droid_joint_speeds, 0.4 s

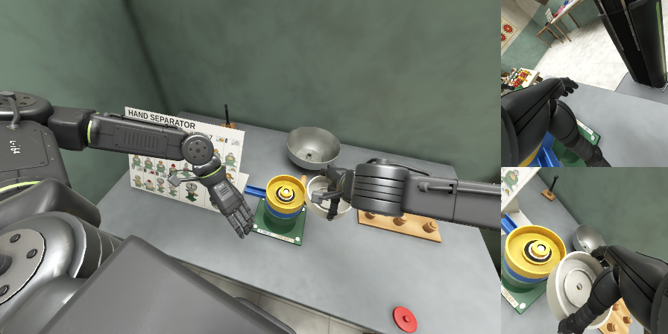R joints 97 30 -105 126 50 -70 85, 437 -6 990, 0 -1 -100, 93 38 -1, 81, tips 13 -18 98, 18 100 97, 3 100 99, -11 98 98, -24 94 82. L joints 94 76 -118 130 111 -53 -72, 301 202 922, 0 0 -100, 35 94 0, 81, tips 13 28 92, 18 -106 93, 3 -107 94, -10 -107 91, -25 -101 74. Torso joints 751. Base. Head 28 50. Camera 122 37 1416, 56 30 -77, 47 -88 0

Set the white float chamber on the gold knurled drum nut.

[0.14, -0.71, -0.12, -0.45, 0.14, 0.06, 0.31, 0.00, 0.000, 0.000, 0.000, 0.000, 0.000, 0.000, 0.000, 0.000, 0.000, 0.000, 0.000, 0.000, 0.000, 0.000, 0.000, 0.01, 0.00, 0.00, 0.01, -0.01, 0.00, 0.02, 0.00, 0.000, 0.000, 0.000, 0.000, 0.000, 0.000, 0.000, 0.000, 0.000, 0.000, 0.000, 0.000, 0.000, 0.000, 0.000, -0.002, 0.000, 0.000, 0.000, 0.00, 0.00]
